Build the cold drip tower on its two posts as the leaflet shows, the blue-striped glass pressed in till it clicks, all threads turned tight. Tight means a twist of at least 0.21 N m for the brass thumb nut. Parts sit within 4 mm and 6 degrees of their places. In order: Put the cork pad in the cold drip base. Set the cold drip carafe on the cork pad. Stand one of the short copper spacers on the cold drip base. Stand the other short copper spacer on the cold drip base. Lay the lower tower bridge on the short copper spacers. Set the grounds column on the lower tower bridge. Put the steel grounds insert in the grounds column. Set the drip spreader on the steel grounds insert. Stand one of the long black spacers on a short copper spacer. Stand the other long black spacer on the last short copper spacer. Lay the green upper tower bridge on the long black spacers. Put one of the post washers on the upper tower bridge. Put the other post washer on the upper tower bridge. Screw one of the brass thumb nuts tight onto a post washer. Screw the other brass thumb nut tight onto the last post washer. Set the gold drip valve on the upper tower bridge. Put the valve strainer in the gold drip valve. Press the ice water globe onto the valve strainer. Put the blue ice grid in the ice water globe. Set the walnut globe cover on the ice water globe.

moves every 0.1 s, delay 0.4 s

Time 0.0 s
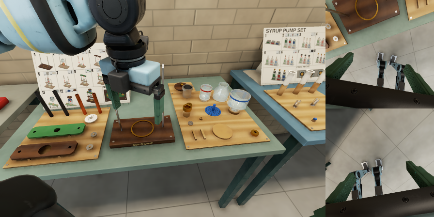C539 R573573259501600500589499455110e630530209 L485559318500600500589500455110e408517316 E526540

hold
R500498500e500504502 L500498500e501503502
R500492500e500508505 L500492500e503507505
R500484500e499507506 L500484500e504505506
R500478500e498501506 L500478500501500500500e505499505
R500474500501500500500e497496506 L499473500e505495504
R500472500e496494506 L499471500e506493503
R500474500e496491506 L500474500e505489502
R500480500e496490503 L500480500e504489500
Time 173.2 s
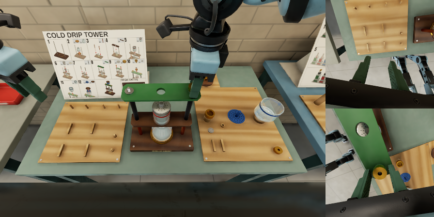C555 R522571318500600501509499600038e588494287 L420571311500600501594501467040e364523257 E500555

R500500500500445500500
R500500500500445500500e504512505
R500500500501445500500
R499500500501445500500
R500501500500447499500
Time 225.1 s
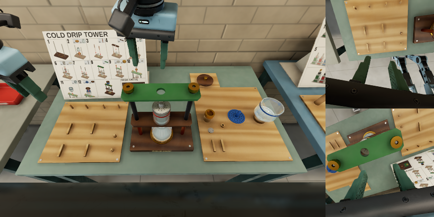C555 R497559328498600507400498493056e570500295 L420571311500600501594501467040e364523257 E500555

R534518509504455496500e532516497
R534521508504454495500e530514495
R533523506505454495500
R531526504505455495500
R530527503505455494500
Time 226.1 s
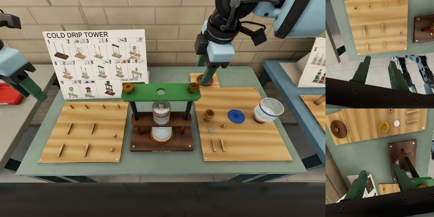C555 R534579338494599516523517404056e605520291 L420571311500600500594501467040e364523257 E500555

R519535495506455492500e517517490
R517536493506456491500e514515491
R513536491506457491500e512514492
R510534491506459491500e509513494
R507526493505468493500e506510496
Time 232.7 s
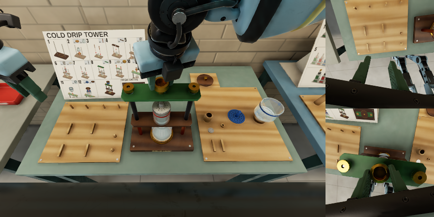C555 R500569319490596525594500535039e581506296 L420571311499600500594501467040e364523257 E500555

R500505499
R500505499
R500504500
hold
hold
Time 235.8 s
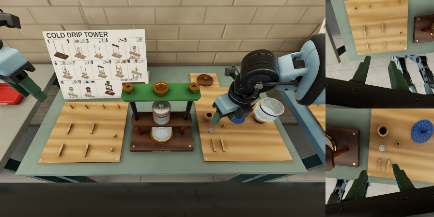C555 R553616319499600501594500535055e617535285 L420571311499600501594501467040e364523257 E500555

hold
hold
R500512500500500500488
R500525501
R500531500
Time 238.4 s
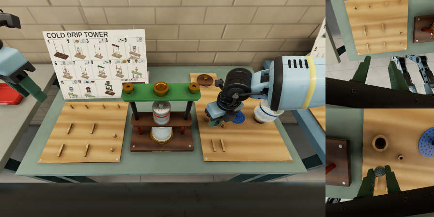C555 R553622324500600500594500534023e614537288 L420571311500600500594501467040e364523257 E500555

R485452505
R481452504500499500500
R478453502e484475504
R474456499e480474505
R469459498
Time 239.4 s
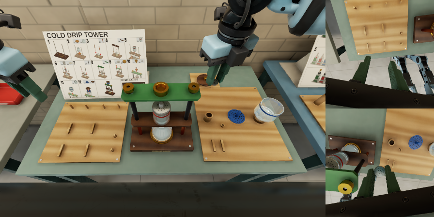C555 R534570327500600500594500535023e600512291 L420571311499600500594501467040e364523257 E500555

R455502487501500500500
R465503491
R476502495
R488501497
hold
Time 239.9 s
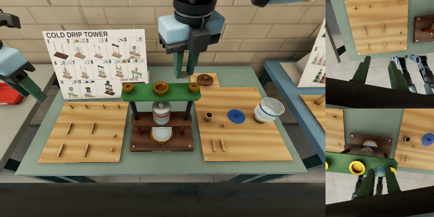C555 R509562320500600501594499535023e579506296 L420571311499600500594501467040e364523257 E500555

hold
hold
hold
R500502500
R500504500
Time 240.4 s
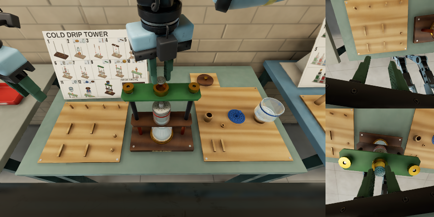C555 R500563318500600501594499535023e574506297 L420571311499600501594501467040e364523257 E500555

R500506500499500500500
R500506500
R500505501
R500505500
R500505500
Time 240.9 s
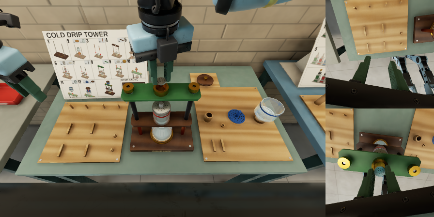C555 R500564318500600501594500535023e574507298 L420571311499600500594501467040e364523257 E500555

R500505500
R500505500
R500505500
hold
R500501500
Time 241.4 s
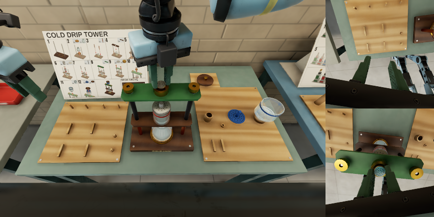C555 R500567318500600500594500535023e574509298 L420571311499600500594501467040e364523257 E500555

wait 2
R500500500500500500540
R500500500500500500540
R500500500500500500540
R500500500500500500540
R500500500500500500540
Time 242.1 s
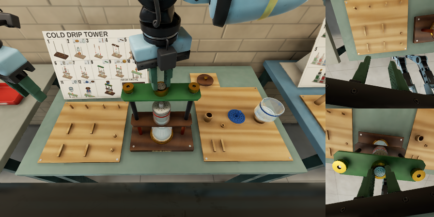C555 R500569318500600500594500535023e574509298 L420571311499600500594501467040e364523257 E500555

R500500500500500500540
R500500500500500500528
hold
hold
hold
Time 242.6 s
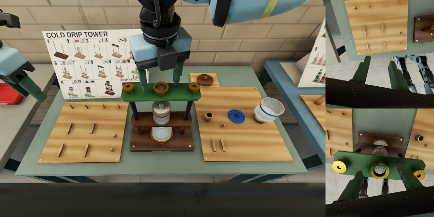C555 R500569318500600500594500535088e574509298 L420571311499600500594501467040e364523257 E500555

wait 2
R501493500
R501482500
R508475502
R521475504501502500500
R534481507502503500500e529491490
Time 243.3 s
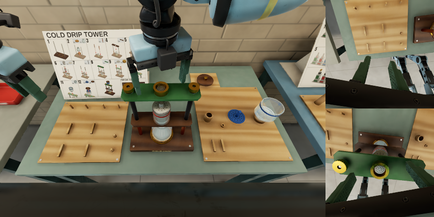C555 R500568318500600500594500535108e574509298 L420571311499600500594501467040e364523257 E500555

R545490509502503500500e538495488
R550500509502503500500e543502487
R551506509502503500500e544508486
R550511508501503500500e542511485
R549515507502503500500e540513484
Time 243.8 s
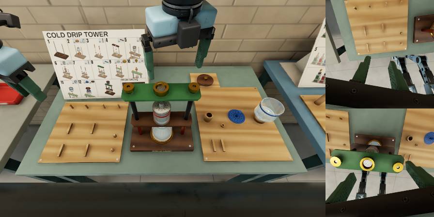C555 R517557321500600503595499531108e586505294 L420571311500600501594501467040e364523257 E500555

R548519506502503500500e538516483
R546522505502503500500e536516481
R545525505502503500500e533516480
R544526506502503500500
R543528506502504500500
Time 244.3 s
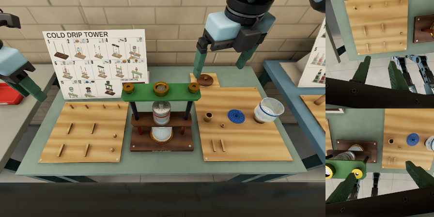C555 R541564325499600507597499526108e609511285 L420571311500600501594501467040e364523257 E500555

R542529506502504500500
R543529506502503500500
R543529506502503501500
R543528507502503501500e518515479
R543528508502503500500e515513480
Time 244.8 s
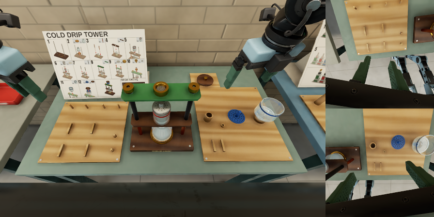C555 R565579328499599510598499520108e626521274 L420571311500600501594501467040e364523257 E500555

R543527508502503500500e513513482
R543527507502503500500
R543526507502503501500
R541525507502503501500
R535522506502503500500
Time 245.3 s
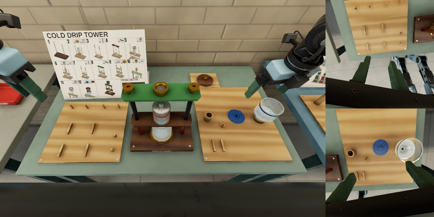C555 R589594331499599513599499515108e635530263 L420571311500600500594501467040e364523257 E500555

R525516504502502500500
R515510501
R506504500
hold
hold
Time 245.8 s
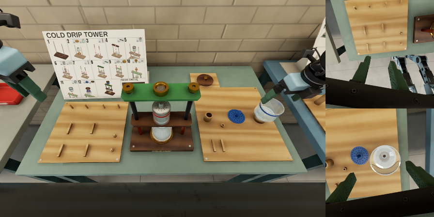C555 R610607334498599517600500510108e639536256 L420571311500600501594501467040e364523257 E500555

hold
R499510502
R499520504500501500500
R499524504e496503509
R499522504
R499520504
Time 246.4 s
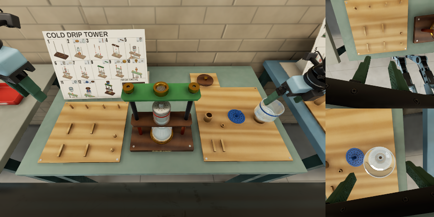C555 R610609335498599517600500510108e639537256 L420571311499600501594501467040e364523257 E500555

R500518503
R500516503
R500514502
R500508501
R500503500
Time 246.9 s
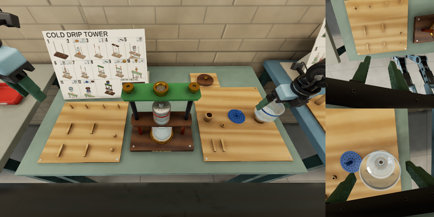C555 R610621337498599517600500509108e637540261 L421571311499600501594501467040e364523257 E500555

hold
hold
R500500500500500500460
R500500500500500500460
R500500500500500500460
R500500500500500500460
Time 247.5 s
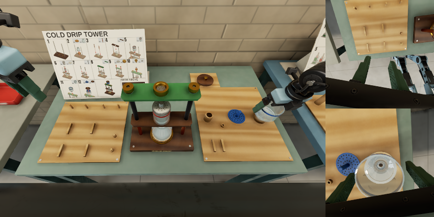C555 R610625337498599517600500509108e637541262 L420571311499600501594501467040e364523257 E500555

R500500500500500500490
R500500500500500500490
R500493500500500500490
R500480500
R494467499500499500500
R484458497500498500500
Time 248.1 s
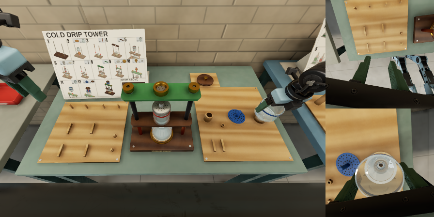C555 R610625337498599517600500509083e637541262 L420571311500600500594501467040e364523257 E500555

R474455495500497500500e501484497
R466458495500497500500e497484504
R460463495500497500500e494485509
R456465495500497500500
R455467496500497500500
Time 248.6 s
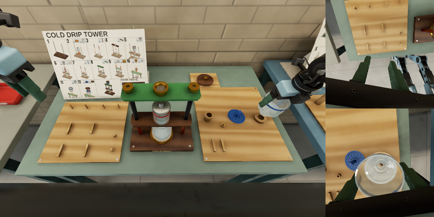C555 R605610336498598517599500511083e638536260 L420571311499600500594501467040e364523257 E500555

R455469497500497500500
R454468497500496500500
R454469497500496500500e480479521
R454469497500497500500
R454469497500497500500
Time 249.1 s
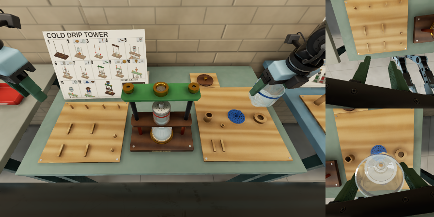C555 R583590334498598518599500516083e632528267 L420571311499600500594501467040e364523257 E500555

R454470497500497500500
R454470497500497500500
R453471496500497501500e470480518
R453470496500497501500e467477516
R453470495500497500500e465479515
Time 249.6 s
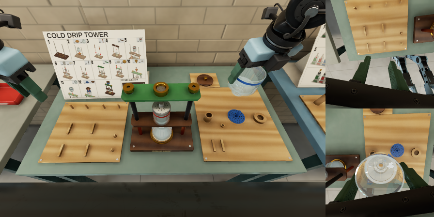C555 R558573333497598518597499522083e620518279 L420572311499600500594501467040e364523257 E500555

R453471493500497500500e464480513
R453475490500496500500e464482511
R452477486500496500500e463483509
R453483482500497500500e463486508
R453490479500497500500e464488506
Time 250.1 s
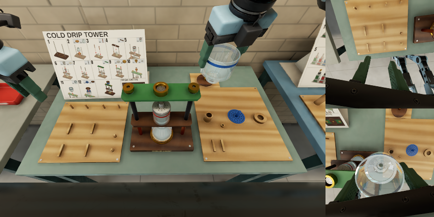C555 R532557330496598517596499528083e601506288 L420571311499600500594501467040e364523257 E500555

R460496481e468490504
R470500486500498501500
R482500491
hold
hold
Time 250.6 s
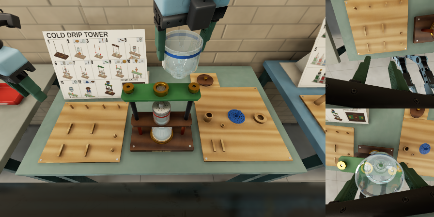C555 R504548320495598517594499534083e581499292 L421571311499600500594501467040e364523257 E500555

hold
hold
R500501500
R500503500
R500504501
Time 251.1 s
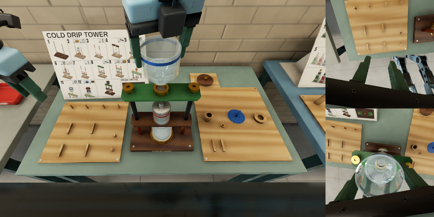C555 R500548318494598517594500535083e578498293 L420571311499600500594501467040e364523257 E500555

R500505501
R501505500
R501505500
R500505500
R500505500
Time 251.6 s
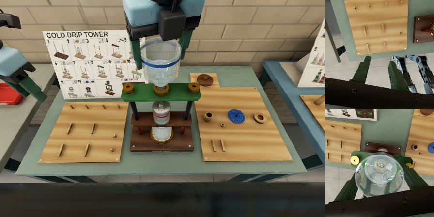C555 R500550319494598517594500535083e578499293 L420571311499600500594501467040e364523257 E500555

R500505500
R500504500
R500504500
R500504500
R500505500
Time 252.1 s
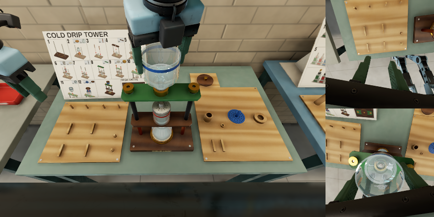C555 R500553319494598517594500535083e578501294 L420571311499600500594501467040e364523257 E500555

R500505500
R500507500
R500509500
R500512500
R500514500
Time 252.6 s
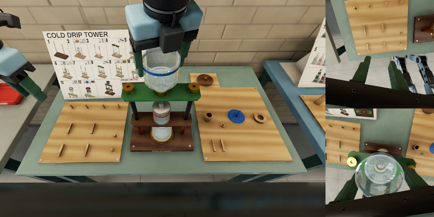C555 R500555319494598517594500535083e578502294 L420571311499600501594501467040e364523257 E500555

R500515500
R500518500
R500500501500500500500
hold
hold
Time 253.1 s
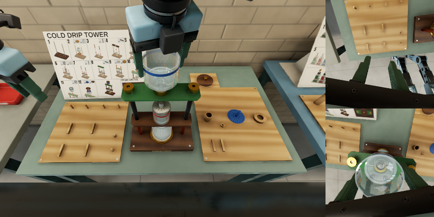C555 R500555319494598518594500535084e578502295 L420571311499600501594501467040e364524258 E500555

hold
hold
L500501500
R500500500500500500516
hold
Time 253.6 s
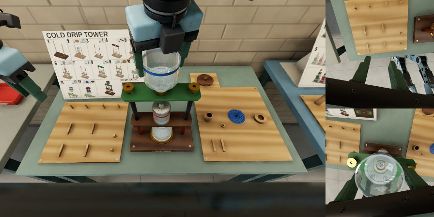C555 R500555319494598518594500535083e578502294 L420571311499600501594501467040e364523257 E500555

hold
hold
R500496500
R501485498
R503474496
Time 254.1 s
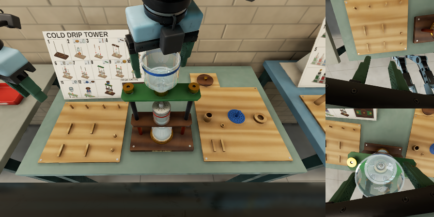C555 R500555319494598518594500535099e578502294 L421571311499600501594501467040e364523257 E500555

R508467495
R517468497e513487489
R532478501e526493488
R545491505e538503489
R551504508499500500500e542511490
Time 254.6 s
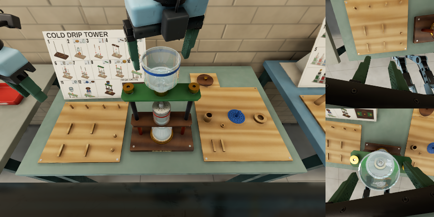C555 R502545317494598518594500535099e580498292 L421571311500600500594501467040e364523257 E500555

R551513509e542515489
R549521509e541519488
R547526509e537521488
R544531509
R541534508
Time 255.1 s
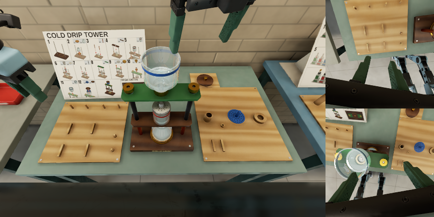C555 R524542320493598517594500535099e599501286 L420572311500600501594501467040e364523257 E500555

R537538508
R534541509
R531543509e520521488
R529544509
R527545510
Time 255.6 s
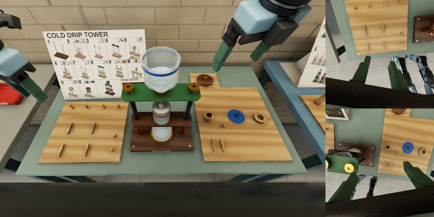C555 R548560325494598517594500535099e618514279 L420572311500600501594501467040e364524257 E500555

R526546511
R526546512
R526546511500501500500
R526546511e506515495
R528545511
